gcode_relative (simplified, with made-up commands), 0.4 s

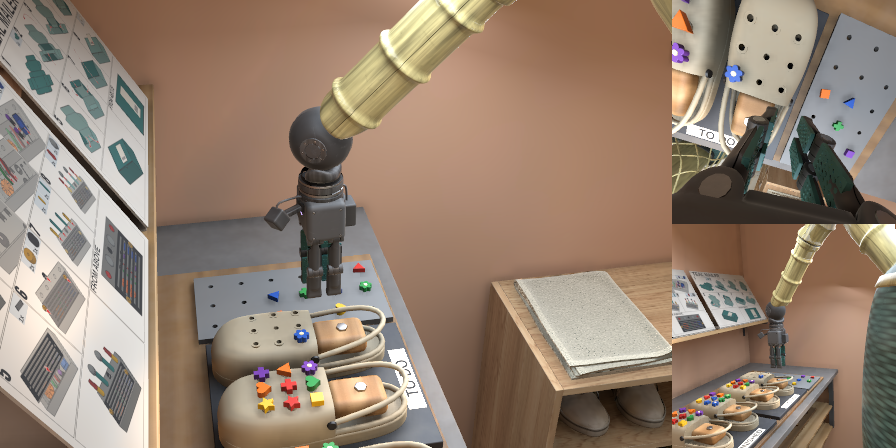R 734 -338 140, 1 1 -100, 29 -96 0, 28. Camera 657 692 870, 4 -85 -52, -100 -5 0

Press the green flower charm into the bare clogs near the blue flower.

G91 G1 X-31.6 Y-79.0 Z-26.7 A-0.3 B0.1 C2.6 S28.0
